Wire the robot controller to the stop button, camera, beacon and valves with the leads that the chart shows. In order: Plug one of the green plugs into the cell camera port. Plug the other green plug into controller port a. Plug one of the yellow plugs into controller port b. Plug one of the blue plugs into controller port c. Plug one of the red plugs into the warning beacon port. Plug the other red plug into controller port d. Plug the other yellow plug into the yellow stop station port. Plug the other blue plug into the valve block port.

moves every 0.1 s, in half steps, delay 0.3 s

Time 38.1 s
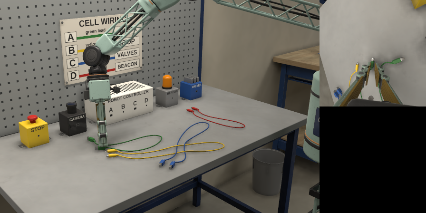C520 R443671615508594467479534592018e530520638

R497506517
hold
hold
R501508494
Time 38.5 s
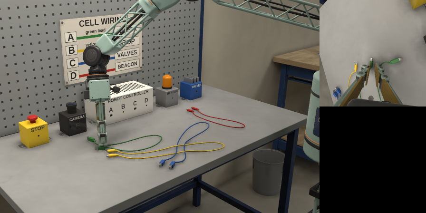C520 R442671617508594466479535592018e530520639

R502506488
R503506483
R505508481
R503510483
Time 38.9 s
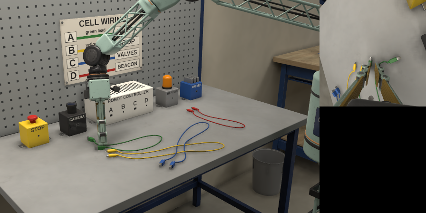C520 R442671618507594466479534592017e530521640

R504512485502500500500
R504514485512500502500
R503514483525500504495
R503512483534500507500
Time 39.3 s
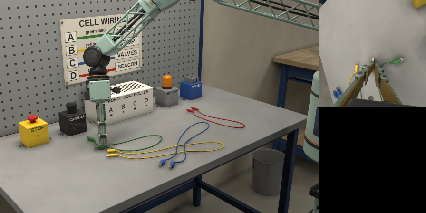C520 R443671615507594467479534592015e530520638

R504512487536500506492
R504510489534498507500
R503512491531500503500
R503512493521500503492
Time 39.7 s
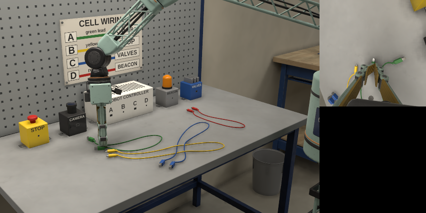C520 R443672613503598483479517596013e531515629

R503512495508500501492
R502512500500500500492
hold
R502512500500500498500
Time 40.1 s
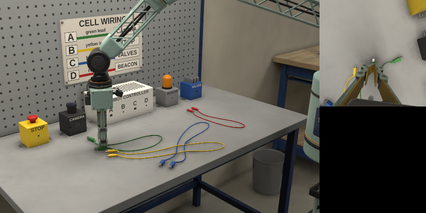C520 R443672611499600501478499598010e533510618

hold
hold
R500504500500500500510
R498498498
